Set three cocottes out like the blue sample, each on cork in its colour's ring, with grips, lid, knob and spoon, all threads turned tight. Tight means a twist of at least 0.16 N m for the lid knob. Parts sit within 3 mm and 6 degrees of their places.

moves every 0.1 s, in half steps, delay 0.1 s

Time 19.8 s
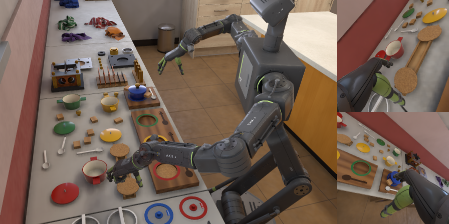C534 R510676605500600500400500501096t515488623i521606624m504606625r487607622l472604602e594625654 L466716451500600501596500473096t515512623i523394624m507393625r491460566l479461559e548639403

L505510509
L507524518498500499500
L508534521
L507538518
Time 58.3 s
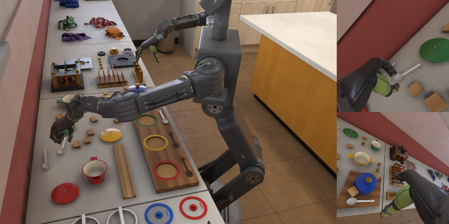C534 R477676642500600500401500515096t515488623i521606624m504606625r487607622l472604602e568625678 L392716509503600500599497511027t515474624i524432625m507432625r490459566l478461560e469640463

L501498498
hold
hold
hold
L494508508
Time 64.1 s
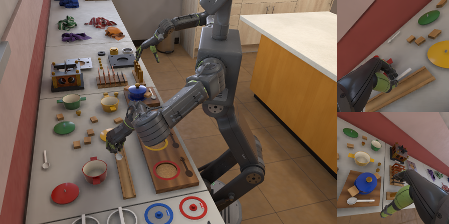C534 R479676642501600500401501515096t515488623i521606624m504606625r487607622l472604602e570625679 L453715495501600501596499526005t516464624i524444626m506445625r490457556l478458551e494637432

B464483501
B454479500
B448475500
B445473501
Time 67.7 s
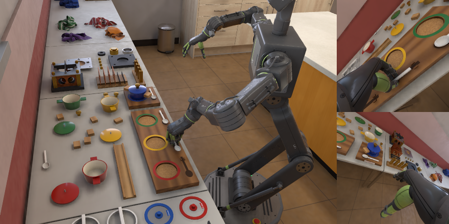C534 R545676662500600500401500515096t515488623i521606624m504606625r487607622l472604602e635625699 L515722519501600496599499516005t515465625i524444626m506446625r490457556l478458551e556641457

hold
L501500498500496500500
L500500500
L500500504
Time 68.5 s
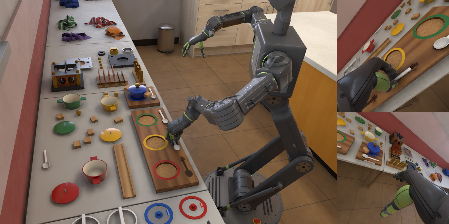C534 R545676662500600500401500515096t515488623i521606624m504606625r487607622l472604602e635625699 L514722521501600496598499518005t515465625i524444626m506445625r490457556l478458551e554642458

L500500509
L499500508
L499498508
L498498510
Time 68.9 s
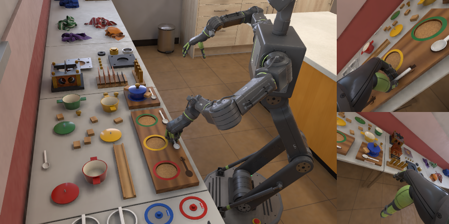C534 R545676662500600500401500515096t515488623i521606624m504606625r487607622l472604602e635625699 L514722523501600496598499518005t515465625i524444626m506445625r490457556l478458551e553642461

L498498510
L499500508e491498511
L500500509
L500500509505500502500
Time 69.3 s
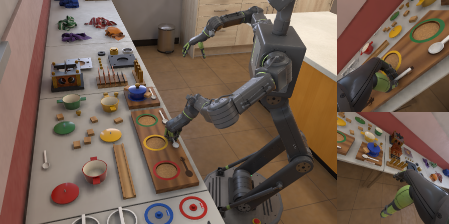C534 R545676662500600500401500515096t515488623i521606624m504606625r487607622l472604602e635625699 L513723525501600496598499518005t515465625i524444626m506445625r490457556l478458551e551642462

L499502506507498503500
hold
L501498498500500500500t502490497i499503499m500506497
hold
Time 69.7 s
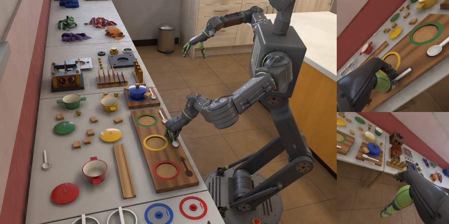C534 R545676662500600500401500515096t515488623i521606624m504606625r487607622l472604602e635624699 L513723527500600499598500518005t515464625i524444626m506445625r490457556l478458551e551643462

hold
hold
hold
hold
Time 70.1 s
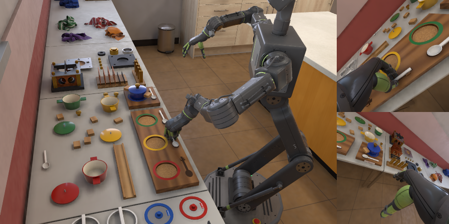C534 R545676662500600500401500515096t515488623i521606624m504606625r487607622l472604602e635624699 L513722527500600499598500518005t516464625i524444626m507445625r490457556l478458551e551643462

Lt500491497
Lt500496499i500502500m500503499
Lt500501500i500499500m500499500
Lt500502500i500498500m500498500
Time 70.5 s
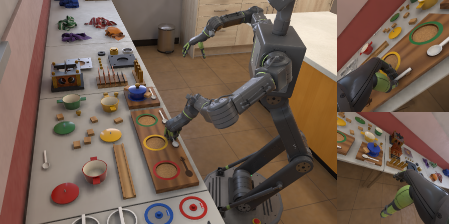C534 R545676662500600500401500515096t515488623i521606624m504606625r487607622l472604602e635624699 L513722527500600499598500518006t516465625i524443626m507445625r490457556l478458551e551643462

Lt500504500i500496500m500496500
Lt500511500i500489500m500488500r500501502l500501502
Lt500509500r500501503l500501503
Lt499505499r500502507l501502506
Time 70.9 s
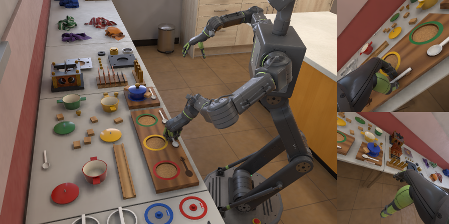C534 R545676662500600500401500515096t515488623i521606624m504606625r487607622l472604602e635624699 L513723527500600499598500518025t516474625i524434626m507434625r490458557l478459553e551643462

Li500498499r500500505l501501504
Lr500500503l500500503
Lr500500502l500500502
L501490498r500500502
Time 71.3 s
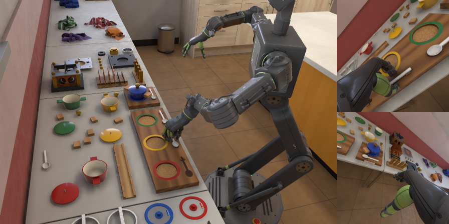C534 R545676662500600500401500515096t515488623i521606624m504606625r487607622l472604602e635624699 L513723527500600499598500518028t515475624i524432625m507432625r490459562l478460557e551643462

L498476495r500500502
L485470476500498500500r500500502l501500501
L465474452500494500500
L449482433500492500500r500501501
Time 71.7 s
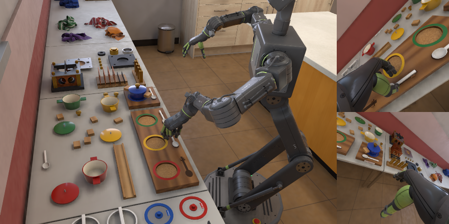C534 R545676662500600500401500515096t515488623i521606624m504606625r487607622l472604602e635624699 L509718522500600499598500520028t515475624i524432625m507432625r490459565l479460559e554639459

L440486423503492499500l500501501e525474469
L438486418503492499500e523474473
L439488416500492500500e521482477
L440490419500492500500e513484486
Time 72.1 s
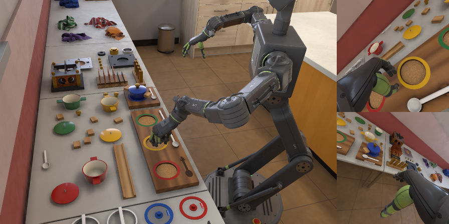C534 R545676662500600500401500515096t515488623i521606624m504606625r487607622l472604602e635624699 L495715504501600500597499526028t515475624i524432625m507432625r490460566l479461560e559635453

L437488420500492500500e509488491
L437488420500490500500e504492495
L439488420500492500500e497494501
L441488421500492500500
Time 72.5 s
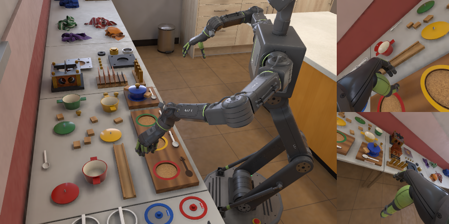C534 R545676662500600500401500515096t515488623i521606624m504606625r487607622l472604602e635624699 L483713489502600500595498532028t515475624i524432625m507432625r490460566l479461560e560633451

L444490425500492500500
L451490437501492503500
L465492452499494502500
L480494471
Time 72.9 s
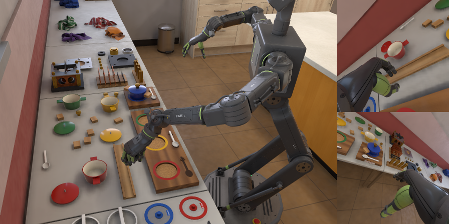C534 R545676662500600500401500515096t515488623i521606624m504606625r487607622l472604602e635625699 L470712473502600501593498537028t515475624i524432625m507432625r490460566l479461560e558632453

L491496490
hold
hold
hold
hold
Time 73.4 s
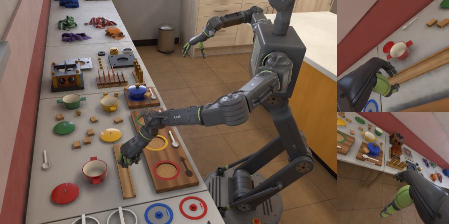C534 R545676662500600500401500515096t515488623i521606624m504606625r487607622l472604602e635625699 L469711471502600501593498537028t515475624i524432625m507432625r490460566l479461560e557633453

hold
B505500500
B512499500
B521499500
B529498500
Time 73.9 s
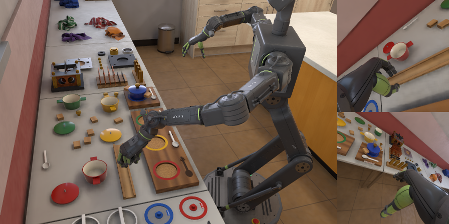C534 R544675662500600500401500515096t515488623i521606624m504606625r487607622l472604602e633625700 L468711471501600501593499538028t515475624i524432625m507432625r490460566l479461560e555633454

B536498499
B542497499
B546497499
B551497500
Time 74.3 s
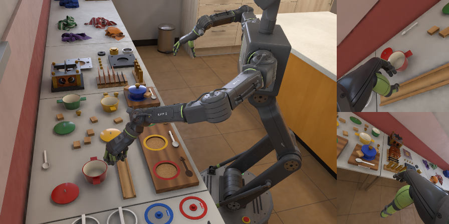C534 R526676666500600500401500515096t515488623i521606624m504606625r487607622l472604602e613625704 L450711476501600501593498537028t515475624i524432625m507432625r490460566l479461560e535633459

B555497500
B557497499
B558497499
B558496499
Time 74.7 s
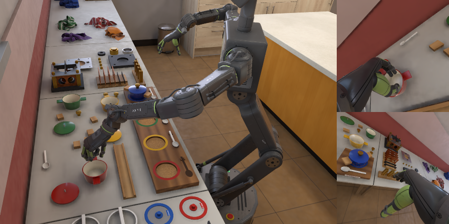C534 R506676671500600500401500515096t515488623i521606624m504606625r487607622l472604602e595625708 L429711480502600500593498537028t515475624i524432625m507432625r490460566l479461560e517633462

B557496500
B554497499
B551497499
B546497499
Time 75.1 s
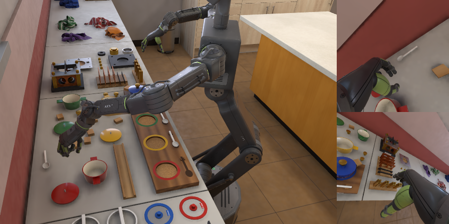C534 R478676677500600500401500515096t515488623i521606624m504606625r487607622l472604602e566624714 L401711487502600500593498537028t515475624i524432625m507432625r490460566l479461560e487633469

B541497500
B534498500
B528499500
B520499500
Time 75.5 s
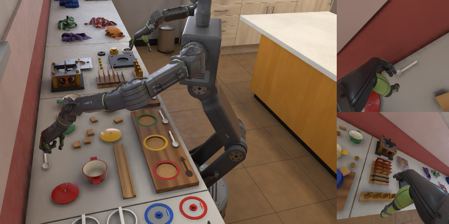C534 R463676680500600500401500515096t515488623i521606624m504606625r487607622l472604602e554624717 L386712490502600500593498537028t515475624i524432625m507432625r490460566l479461560e474632471

B512499500
hold
hold
hold
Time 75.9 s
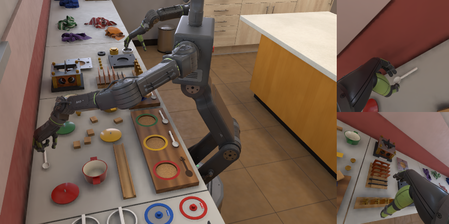C534 R457676682500600500401500515096t515488623i521606624m504606625r487607622l472604602e548624718 L380712491502600500593498537028t515475624i524432625m507432625r490460566l479461560e469632473

hold
hold
hold
hold
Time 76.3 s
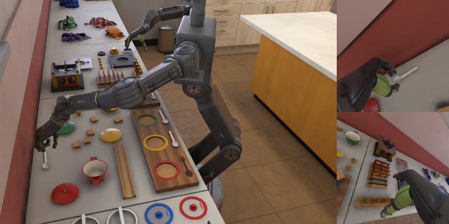C534 R458676682500600500401500515096t515488623i521606624m504606625r487607622l472604602e547625718 L380711492502600500593498537028t515475624i524432625m507432625r490460566l479461560e468633473

hold
L503498497
L501504492500498500500
L499514487
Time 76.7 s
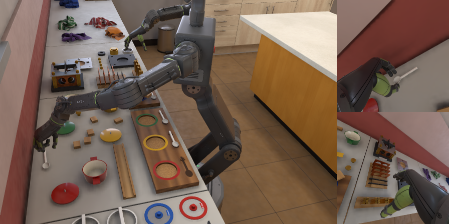C534 R458676682500600500401500515096t515488623i521606624m504606625r487607622l472604602e548624718 L380711491502600500593498537028t515475624i524432625m507432625r490460566l479461560e468633473

L499524488500498500500
L501528494
L502518496
hold
